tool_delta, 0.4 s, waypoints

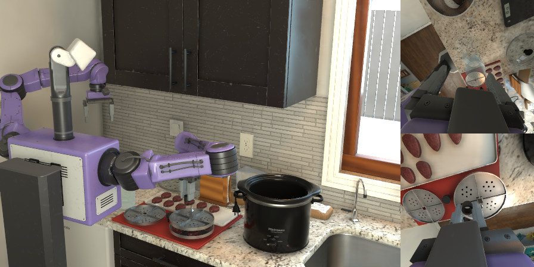R -44 730 1709, 0 100 1, 78 1 -62, 24. L -426 504 1995, 0 100 0, 92 0 39, 94. Base. Camera 1780, 0 27 96, 100 -1 0

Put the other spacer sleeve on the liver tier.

R482538494499499492495 L500500500500500500500 B500500500
